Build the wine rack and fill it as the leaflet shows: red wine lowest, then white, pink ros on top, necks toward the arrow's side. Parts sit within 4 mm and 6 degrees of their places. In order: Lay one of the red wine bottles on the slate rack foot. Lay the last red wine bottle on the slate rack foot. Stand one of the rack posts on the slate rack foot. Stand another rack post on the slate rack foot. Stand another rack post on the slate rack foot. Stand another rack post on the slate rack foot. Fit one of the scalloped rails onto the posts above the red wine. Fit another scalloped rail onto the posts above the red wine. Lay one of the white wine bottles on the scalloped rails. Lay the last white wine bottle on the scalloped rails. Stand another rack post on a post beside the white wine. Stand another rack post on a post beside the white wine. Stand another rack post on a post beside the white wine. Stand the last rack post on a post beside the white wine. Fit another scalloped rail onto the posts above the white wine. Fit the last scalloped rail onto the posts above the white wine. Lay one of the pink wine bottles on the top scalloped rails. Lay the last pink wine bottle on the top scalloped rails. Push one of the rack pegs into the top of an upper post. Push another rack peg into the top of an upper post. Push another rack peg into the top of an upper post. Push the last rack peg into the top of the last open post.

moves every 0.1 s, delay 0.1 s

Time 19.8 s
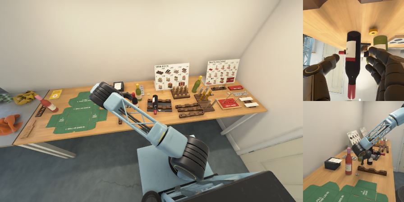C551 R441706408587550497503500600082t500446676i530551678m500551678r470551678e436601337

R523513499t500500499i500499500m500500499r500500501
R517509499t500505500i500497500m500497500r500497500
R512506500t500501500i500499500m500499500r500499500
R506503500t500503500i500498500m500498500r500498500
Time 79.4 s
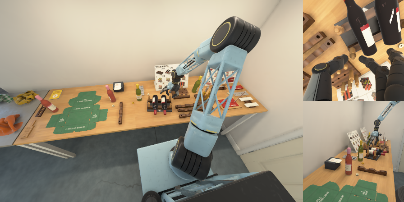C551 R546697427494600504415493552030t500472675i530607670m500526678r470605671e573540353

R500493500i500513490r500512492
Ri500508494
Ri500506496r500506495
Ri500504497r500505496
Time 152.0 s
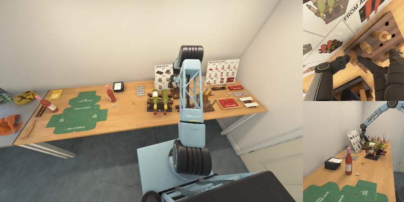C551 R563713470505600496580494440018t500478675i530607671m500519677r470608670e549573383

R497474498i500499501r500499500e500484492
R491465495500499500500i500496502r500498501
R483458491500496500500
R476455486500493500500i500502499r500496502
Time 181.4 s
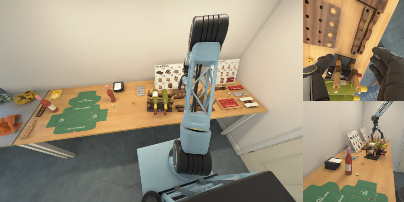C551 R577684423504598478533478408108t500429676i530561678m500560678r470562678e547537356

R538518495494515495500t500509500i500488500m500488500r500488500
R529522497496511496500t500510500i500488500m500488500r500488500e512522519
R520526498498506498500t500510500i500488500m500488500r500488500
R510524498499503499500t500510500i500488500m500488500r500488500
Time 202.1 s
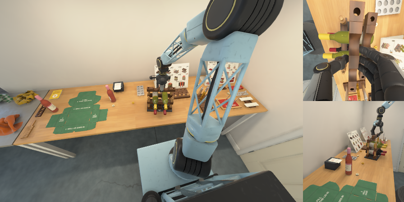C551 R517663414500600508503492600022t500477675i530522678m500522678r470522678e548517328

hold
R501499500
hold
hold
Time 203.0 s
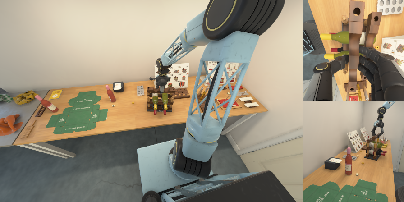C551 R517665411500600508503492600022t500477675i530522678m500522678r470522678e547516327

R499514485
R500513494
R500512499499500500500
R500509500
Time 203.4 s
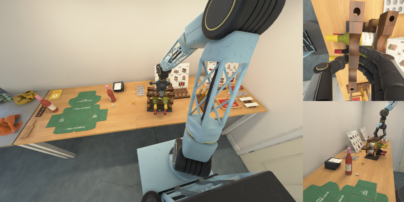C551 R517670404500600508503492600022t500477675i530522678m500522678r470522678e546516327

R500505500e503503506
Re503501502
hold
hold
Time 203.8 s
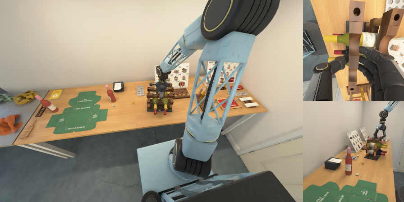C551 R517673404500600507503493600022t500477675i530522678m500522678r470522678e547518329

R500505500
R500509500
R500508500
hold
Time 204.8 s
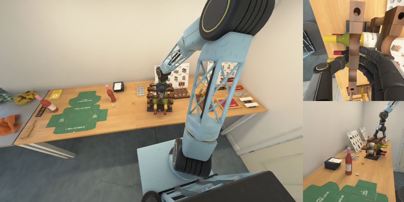C551 R517676404500600507503493600023t500476675i530522678m500522678r470522678e547519331

Ri500501500m500501500r500501500
Rt500499500i500501500m500501500r500501500
R500498500t500497500i500503500m500503500r500503500
R500489500t500492500i500508500m500508500r500508500
R498477501t500488501i500510500m500510500r500510500
R491463504499504501500t500487501i500512500m500512500r500512500
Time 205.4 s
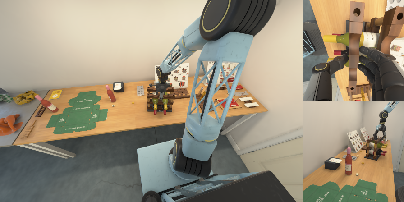C551 R517674404500600507503493600031t500472675i530526678m500526678r470526678e547518329

R481456509498508503500t500487501i500512500m500512500r500512500
R473462512497514506500t500487500i500512500m500512500r500512500
R469472514495518508500t500487500i500512500m500512500r500512500
R469481515494521509500t500487500i500512500m500512500r500512500
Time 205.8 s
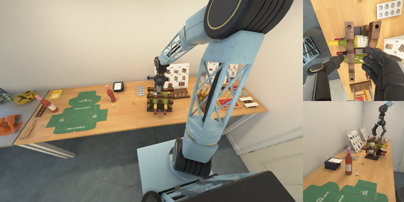C551 R510659407497600505514495599059t500458676i530540678m500540678r470540678e546514322

R470486515493522508500t500487500i500512500m500512500r500512500
R470491513492522508500i500509500m500509500r500509500e501509518
R469493514492522508500e501510519
R469495515492522508500
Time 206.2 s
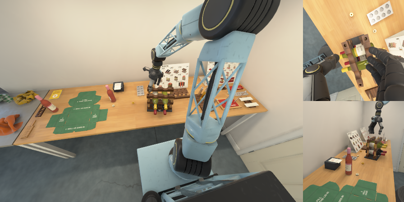C551 R497652413486599499543507590087t500444676i530554678m500554678r470554678e545516327

R468495514491521507500
R468497514490521507500
R469499515490521507500
R469501515490520506500
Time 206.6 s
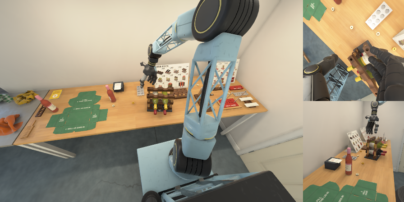C551 R484650418475596492567524571091t500442676i530556678m500556678r470556678e543521336

R468501514489520506500
R468503514488520505500
R470505514487520505500
R469508514487520505500
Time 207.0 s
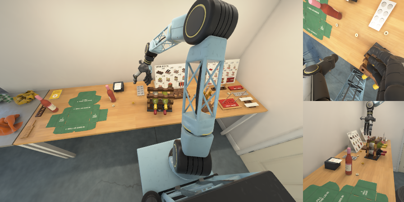C551 R471650424464592485581539544091t500442676i530556678m500556678r470556678e540527345

R469510514487520504500
R470512514486519504500
R471514513486519504500e494524526
R472516513485518503500
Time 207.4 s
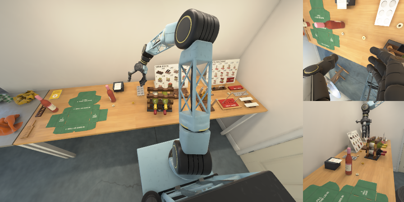C551 R458654430454586479587549511091t500442676i530556678m500556678r470556678e535536356

R473517513485518503500
R473520513484518503500
R474522512484518502500
R476523512483517502500
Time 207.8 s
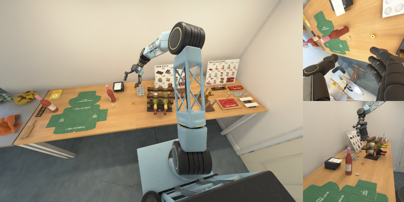C551 R446661435445579473583551478091t500442676i530556678m500556678r470556678e532547366

R475523511483516502500
R477524511482515501500
R478525512482515501500
R478526511481515501500
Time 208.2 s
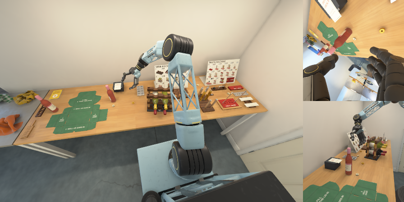C551 R436670440437571468574542447091t500442676i530556678m500556678r470556678e527561376

R478526511481515501500
R477526511480514500500
R476527511480513500500
R475530512480512500500
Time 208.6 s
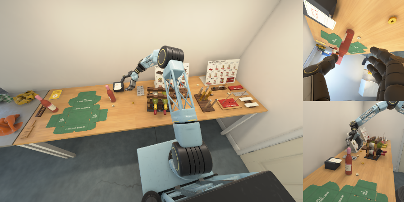C551 R426681445430561463561524424091t500442676i530556678m500556678r470556678e521577384

R473532512482511500500
R470531507487508500500
R469528501493505500500
R475520496497503500500
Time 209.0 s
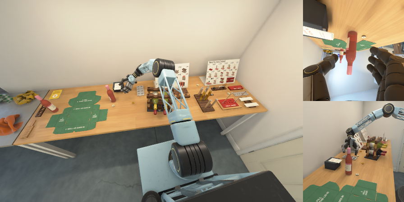C551 R415693449425551459549502413091t500442676i530556678m500556678r470556678e514598390

R483512494
R492505496
hold
hold
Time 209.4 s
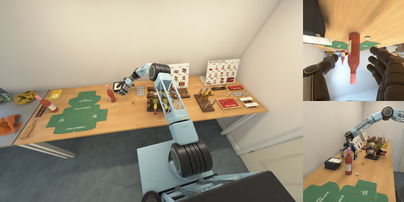C551 R407699447424550459547499412091t500442676i530556678m500556678r470556678e509604390

hold
R493503495t500501500i500499500m500498500r500499500
R485508490t500505500i500495500m500495500r500495500
R477512485501499500500r500492500
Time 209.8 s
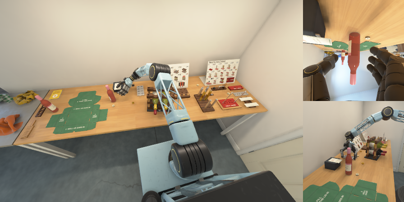C551 R406699447423550459547500412091t500442676i530556678m500556678r470556678e509604390

R474514484i500495500m500495500r500496500
R472516484t500504500i500495500m500495500r500495500
R473517485t500504500i500495500m500495500r500496500
R476515487t500505500
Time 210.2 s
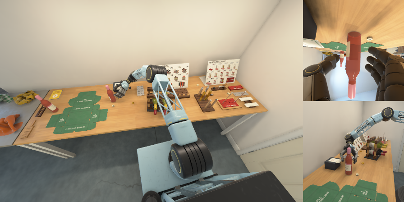C551 R396705441424550459548500412081t500446676i530551678m500550678r470550678e503607389

R480513489t500502500i500499500m500499500r500499500
R485510491t500508499i500496499m500495499r500496499
R489507494t500502500i500499500m500499500r500499500
R494503497t500505500i500497500m500497500r500497500
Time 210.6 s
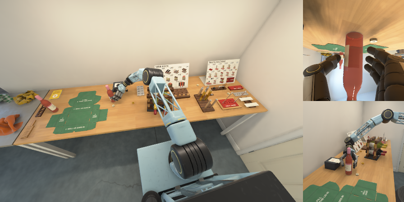C551 R387711436424550459548500412073t500450676i530547678m500547678r470547678e498611388

Rt500499500i500501500m500502500r500501500
Rm500501500
Rt500498500
Rt500502500i500498500m500498500r500498500
Rt500506500i500494500m500494500r500494500
Rt500509500i500491500m500491500r500491500
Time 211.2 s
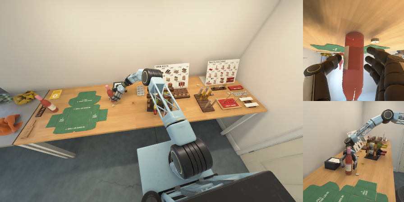C551 R386712435424550459547500412070t500452676i530546678m500546678r470546678e497611388

Rt500512500i500489500m500489500r500489500
Rt500512500i500488500m500488500r500488500
Rt500501500i500501500m500501500r500500499
Rt500509498i500497499m500495499r500498499
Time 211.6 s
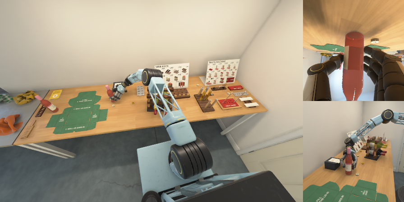C551 R386712435424550459547500412053t500461676i530537678m500538678r470535678e497611388

Rt500521493i500491497m500489497r500494498
Rt500529490i500485496m500484496r500487497
Rm500484496r500489497
Rt500529490i500482496m500481496r500487497
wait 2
R502488500
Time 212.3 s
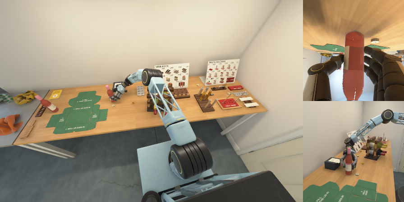C551 R386712435424550459547500412051t500463675i530536678m500537678r470532677e497611388

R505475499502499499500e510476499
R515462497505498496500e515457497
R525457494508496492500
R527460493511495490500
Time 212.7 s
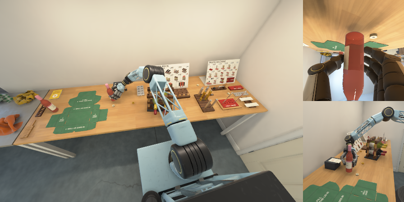C551 R388704434425553460548502412050t500464675i530536678m500537678r470532677e500603387

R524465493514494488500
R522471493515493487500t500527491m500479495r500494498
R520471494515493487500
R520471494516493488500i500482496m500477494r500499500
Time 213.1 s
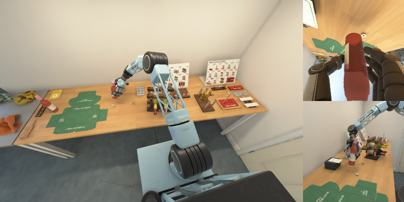C551 R399691431438571466555509417049t500466674i530536678m500539678r470524675e501578379

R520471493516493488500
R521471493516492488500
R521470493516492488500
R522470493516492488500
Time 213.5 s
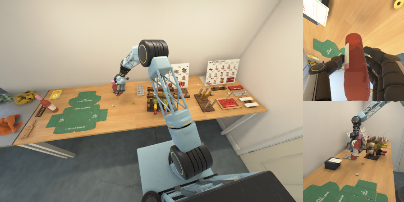C551 R407681429453586478565517426049t500466674i530536678m500539678r470525676e497558366

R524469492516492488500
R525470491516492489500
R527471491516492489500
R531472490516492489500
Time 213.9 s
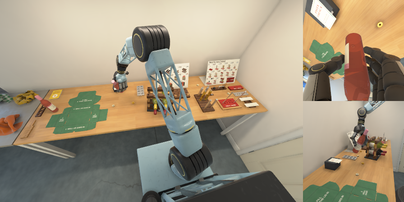C551 R417670426468595495575522438049t500466674i530536678m500539678r470525676e496542351

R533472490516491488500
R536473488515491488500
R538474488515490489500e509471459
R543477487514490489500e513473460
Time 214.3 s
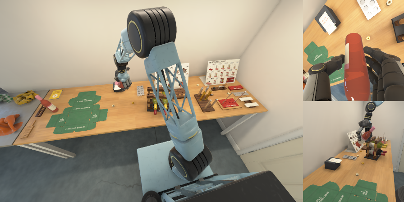C551 R430660422482597513585522453049t500466674i530536678m500539678r470525676e496528333

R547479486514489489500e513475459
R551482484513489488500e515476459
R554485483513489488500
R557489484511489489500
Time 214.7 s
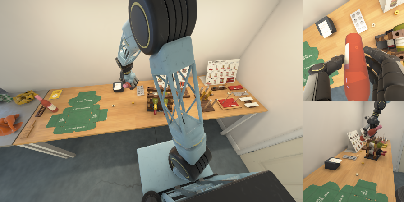C551 R449653417493595531594517471049t500466674i530536678m500539678r470525676e502517317

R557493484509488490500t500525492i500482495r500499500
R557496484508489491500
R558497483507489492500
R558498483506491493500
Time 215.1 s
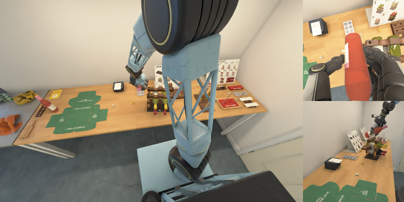C551 R473650411499590544599507488049t500467674i530535678m500539679r470525676e511510303

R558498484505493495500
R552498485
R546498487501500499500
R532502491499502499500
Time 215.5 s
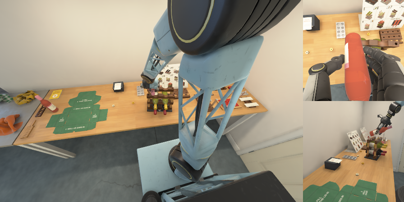C551 R496650404500586550600501499049t500466675i530535678m500539678r470525676e520506294

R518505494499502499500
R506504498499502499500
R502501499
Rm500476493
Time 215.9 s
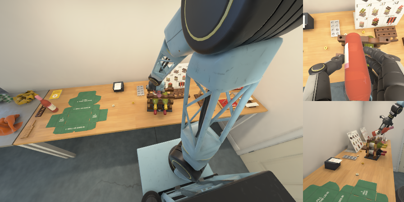C551 R505652402501587550600501497049t500467675i530535678m500539678r470525676e523506293

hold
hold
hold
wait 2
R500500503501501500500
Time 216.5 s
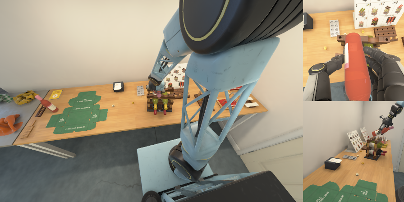C551 R505652402502587550600500497049t500466675i530535678m500539678r470525676e523506293

R500502507503501500500r500501500e489504505
R499504509504501499500e482504506
R499504508504502499500e478505505
R500505505503502500500e474506503
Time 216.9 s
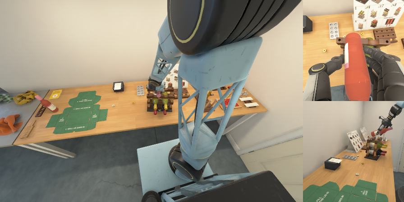C551 R505654405503585553600500495049t500466675i530535678m500539678r470525676e518507295

R500505504502501500500e471507500
R500502504502501500500e468509496
R500499504503501500500
R500499505504501500500e466511493
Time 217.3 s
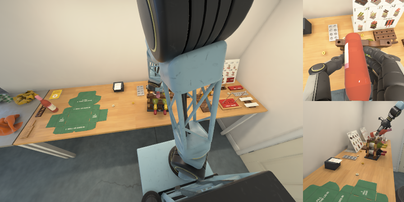C551 R505656407503583555600500493049t500466675i530535678m500539678r470526676e507509295

R500500505504501499500e464511495
R500501505503501499500e462513495
R499500505503501499500e465513494
R500500504503502500500e472513496
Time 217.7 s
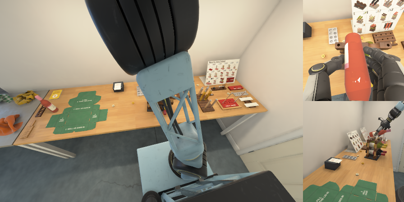C551 R505657409504580559600500492049t500466675i530535678m500539678r470526676e494513294

R500501505503502500500e475512499
R500502505503501500500e476512500
R500503506503501499500e474514501
R500509509504502499500e464523506
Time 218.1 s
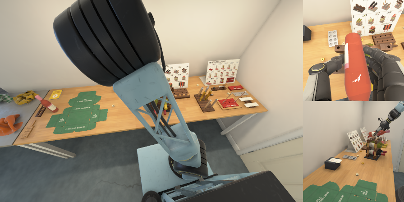C551 R505658412506578563600501490049t500466675i530535678m500539678r470526676e482518293

R499515513505502500500e457531512
R499519512504501500500e464530516
R500518506e480520516
R502515501e491511514
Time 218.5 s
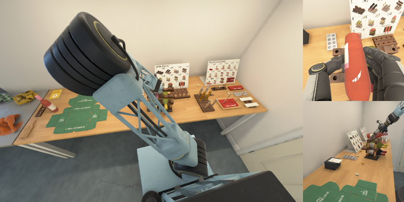C551 R505665417507574567599501488049t500466675i530535678m500539678r470526676e467529297

R501511499e497506510
R500506499e500503505
Re501501503
Re499502502
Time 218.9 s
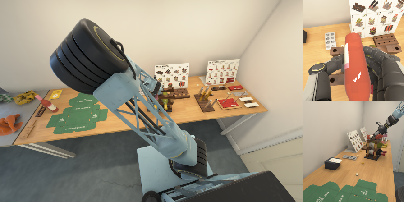C551 R505668417508574567599500488049t500466675i530535678m500539678r470526676e464532302

Re499502502
Re498503501
Re497504501
Re497504501
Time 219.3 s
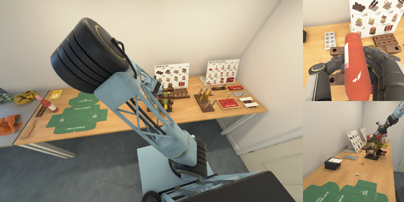C551 R505669417508575566599500489049t500466675i530535678m500539678r470526676e464532302

Re497503501
R500501499e499501501
R500499499t500524492m500475492r500500501e503499501
R500498499502500499500e498501497
R500497499503500496500e487509491
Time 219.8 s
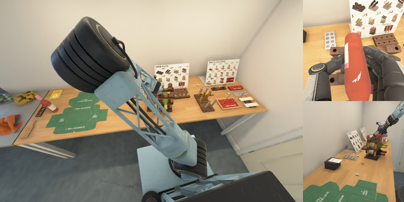C551 R505668417508575566599500488049t500466675i530535678m500539678r470526676e465531302

R499497500504499490500e471521485
R500499501504499485500e458532482
R500500501504499482500t500524493i500484496m500477493r500494498e452541479
R499502501504499481500e450548478
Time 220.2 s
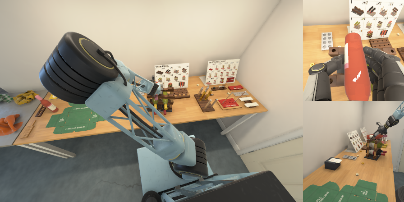C551 R505668417516570569599487489049t500466675i530535677m500538678r470526677e455538297

R499503501503499484500
R499503501502500490500m500477493r500498499
R500503500501500495500
R501503499
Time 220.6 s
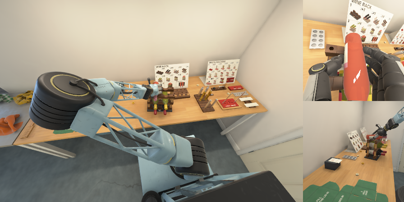C551 R505670418530562572594467490049t500465675i530534677m500537678r470523676e439555290

hold
hold
hold
R500501500t500519495i500490498m500484496r500499500
